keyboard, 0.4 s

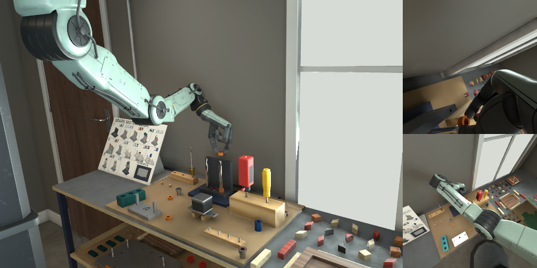R 55 421 1319, -8 94 -32, 97 0 -25, 6, tips 20 39 149, 21 74 151, 8 53 80, -14 50 71. Base. Camera 641, -1 26 97, 100 6 0

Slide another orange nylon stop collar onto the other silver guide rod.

> a53 f12 w28 x6 thumb 1 1 0 middle 0 0 -2 ring 0 1 -2
